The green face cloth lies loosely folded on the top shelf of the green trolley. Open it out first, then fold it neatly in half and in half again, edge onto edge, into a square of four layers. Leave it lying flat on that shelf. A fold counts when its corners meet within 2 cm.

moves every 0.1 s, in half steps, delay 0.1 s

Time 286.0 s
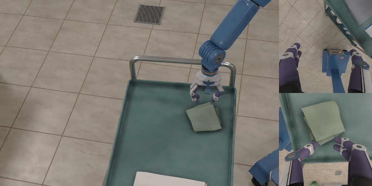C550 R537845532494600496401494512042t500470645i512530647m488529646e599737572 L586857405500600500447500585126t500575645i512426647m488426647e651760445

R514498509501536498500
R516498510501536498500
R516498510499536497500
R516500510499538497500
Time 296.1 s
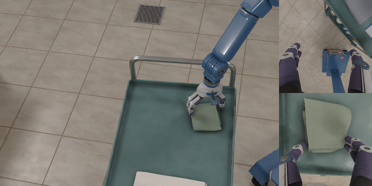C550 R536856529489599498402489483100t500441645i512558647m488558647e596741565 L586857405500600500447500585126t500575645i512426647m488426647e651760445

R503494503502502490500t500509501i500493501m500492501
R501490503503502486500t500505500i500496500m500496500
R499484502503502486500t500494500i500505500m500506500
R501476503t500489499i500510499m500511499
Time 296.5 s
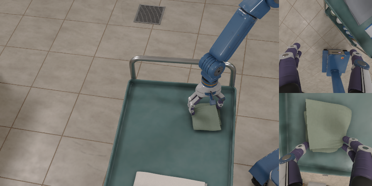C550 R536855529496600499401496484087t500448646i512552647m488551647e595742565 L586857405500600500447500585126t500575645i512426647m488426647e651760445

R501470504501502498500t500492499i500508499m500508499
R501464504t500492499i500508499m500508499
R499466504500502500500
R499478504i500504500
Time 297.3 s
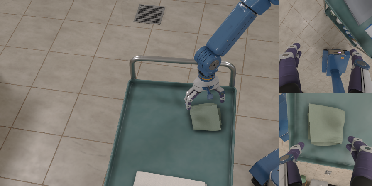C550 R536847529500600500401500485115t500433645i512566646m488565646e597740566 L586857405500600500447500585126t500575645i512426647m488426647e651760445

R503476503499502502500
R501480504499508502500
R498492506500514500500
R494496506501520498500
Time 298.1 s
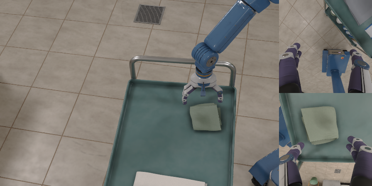C550 R533843530500600500400500510115t500433645i512566646m488565646e597740567 L586857405500600500447500585126t500575645i512426647m488426647e651760445

R488494510499536502500
R488494510500538500500
R488496509500536500500
R488496509500536500500
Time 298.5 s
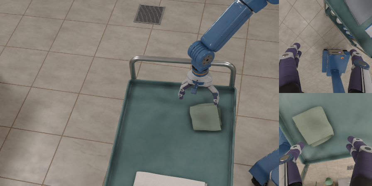C550 R529842531500600499407500536115t500433645i512566646m488565646e595742568 L586857405500600500447500585126t500575645i512426647m488426647e651760445

R490498511500536500500
R488498510499538502500
R488498510499538502500
R488496509500536500500
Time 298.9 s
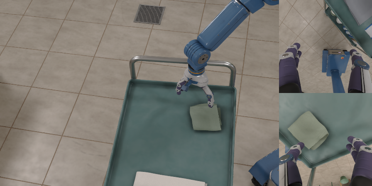C550 R526842532499600499420500560115t500433645i512566646m488565646e593743569 L586857405500600500447500585126t500575645i512426647m488426647e651760445

R488496509500536500500
R490498509500536500500
R488498510500536500500
R488498510500536500500
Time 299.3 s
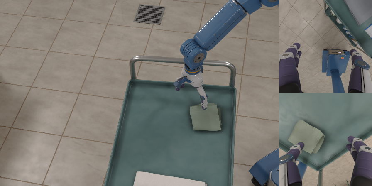C550 R523842534499600499439500580115t500433645i512566646m488565646e592745569 L586857405500600500447500585126t500575645i512426647m488426647e651760445

R490498511502536501500
R490498509502536501500
R488498509500538500500
R490498511500538500500
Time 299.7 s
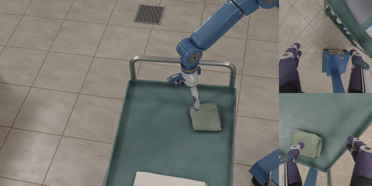C550 R520842535500600500463500593115t500433645i512566646m488565646e590747569 L586857405500600500447500585126t500575645i512426647m488426647e651760445

R490498511499538502500
R490498511499536502500
R490498511500536500500
R488498509500536500500
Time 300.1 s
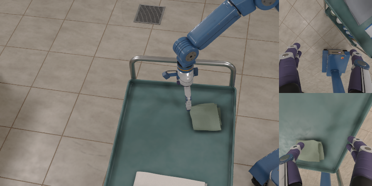C550 R517842536499600500490500599115t500433645i512566646m488565646e589749570 L586857405500600500447500585126t500575645i512426647m488426647e651760445

R488498509500536500500
R490500511500536500500
R490500511500536500500
R490500511500538500500
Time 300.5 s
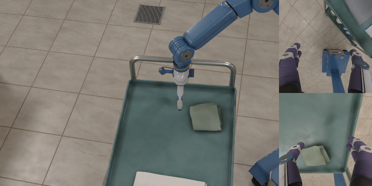C550 R513842538500600500517500599115t500433645i512566646m488565646e587751570 L586857405500600500447500585126t500575645i512426647m488426647e651760445

R492500510500536500500
R492500510500536500500
R490500509501536503500
R492500510501532503500
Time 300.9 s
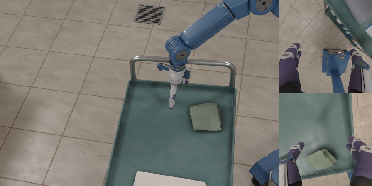C550 R510843539500600500543500590115t500433645i512566646m488565646e585754569 L586857405500600500447500585126t500575645i512426647m488426647e651760445

R495500509500528500500
R497500509500522500500
R497500508500514500500
R499512508500508500500
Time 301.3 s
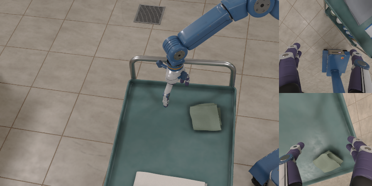C550 R508843540499600500559500581115t500433645i512566646m488565646e584756569 L586857405500600500447500585126t500575645i512426647m488426647e651760445

R499526508
R497534509
R495536509
R497532508
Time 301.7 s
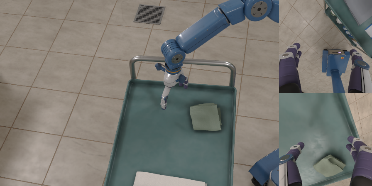C550 R506849541500600500561500580115t500433645i512566646m488565646e582759568 L586857405500600500447500585126t500575645i512426647m488426647e651760445

R502522507
R504510508
hold
hold
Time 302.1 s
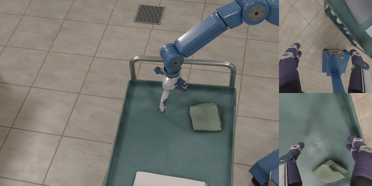C550 R505854541500600500560500580115t500433645i512566646m488565646e580762568 L586857405500600500447500585126t500575645i512426647m488426647e651760445

hold
hold
hold
R506496502
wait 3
R512488502t500513500i500488500m500488500
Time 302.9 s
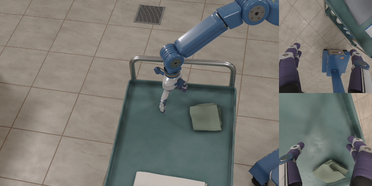C550 R505854541500600500560500580115t500433645i512566646m488565646e580762568 L586857405500600500447500585126t500575645i512426647m488426647e651760445

R520478499
R529468496t500511500i500488500m500488500
R534464495t500505500i500488500m500488500
R534460493t500504500i500488500m500488500
